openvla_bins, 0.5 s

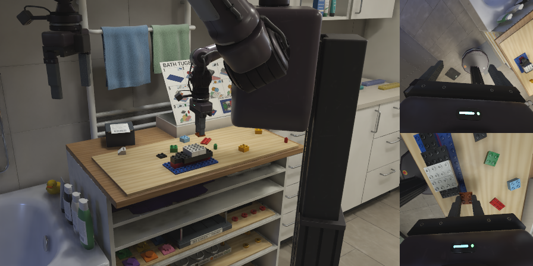R 1 -9 1462, -1 94 35, -41 -32 85, 25. L -280 -102 821, -1 94 35, 21 -34 92, 110. Base. Camera 618, 1 -94 -35

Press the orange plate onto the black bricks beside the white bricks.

85 155 63 129 100 119 0 128 128 128 128 128 128 255 128 128 128
